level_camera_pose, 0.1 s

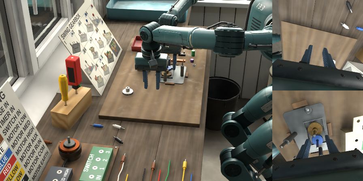R 114 925 1653, 0 100 0, -98 0 19, 46. L 37 831 1346, 1 100 -1, -98 1 18, 32. Base. Camera 973, -1 54 84, 100 2 0
R528731663500600500402500519046 L509708586501600499402501518032 B500500500

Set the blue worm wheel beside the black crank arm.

R528732663500600499402500519046 L509707586501600499402501518032
